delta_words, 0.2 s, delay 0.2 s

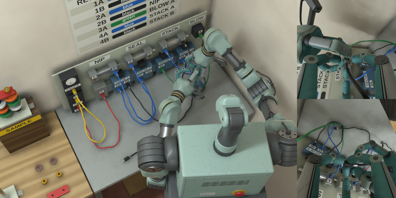R 201 1509 1047, -24 97 6, -75 -14 -65, 13, tips 0 -14 130, 12 5 131, -15 7 131. L 192 1500 1033, 48 7 88, 50 79 -34, 29, tips 0 22 132, 20 -12 133, -20 -11 133. Base. Camera 1761, -1 86 51, 100 1 0

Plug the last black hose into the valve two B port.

R right 0 tipaway 0 close 13t500501499i489503495m513495491 L right 0 close 12t500493500i495504500m506504500 B500500500
